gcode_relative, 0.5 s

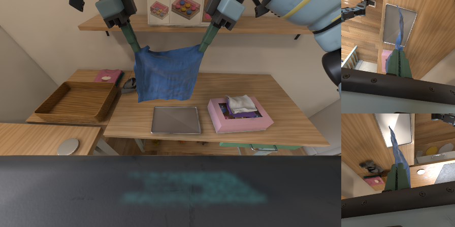R 487 -104 414, 0 35 -94, -100 0 0, 2. L 487 113 414, 0 -26 -96, 100 -1 0, 2. Base. Head 0 52. Camera 91 0 572, 62 0 -79, 0 -100 0

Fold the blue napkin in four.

T1 G91 G1 X0.0 Y-4.1 Z-0.6 A0.0 B0.0 C-0.2 S0.3
T2 G91 G1 X0.5 Y6.2 Z-0.3 A-0.9 B0.0 C-0.1 S0.0
